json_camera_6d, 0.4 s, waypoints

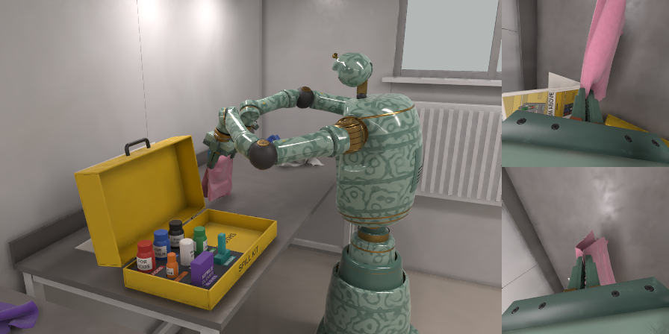R -81 -52 1818, -36 82 44, 82 51 -27, 4. L -154 -9 1680, -36 83 43, 83 49 -25, 4. Base. Camera 667, -1 -96 -30
{"right": {"position": [-0.081, -0.052, 1.818], "rotation": [0.444, -0.258, 0.858, 0.819, 0.505, -0.272], "gripper": 0.004}, "left": {"position": [-0.154, -0.009, 1.680], "rotation": [0.423, -0.270, 0.865, 0.832, 0.493, -0.253], "gripper": 0.004}, "base": [0.000, 0.000, 0.000]}

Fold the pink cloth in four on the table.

{"right": {"position": [-0.081, -0.050, 1.819], "rotation": [0.445, -0.258, 0.858, 0.818, 0.506, -0.272], "gripper": 0.002}, "left": {"position": [-0.153, -0.007, 1.680], "rotation": [0.423, -0.269, 0.865, 0.832, 0.494, -0.254], "gripper": 0.001}, "base": [0.000, 0.000, 0.000]}
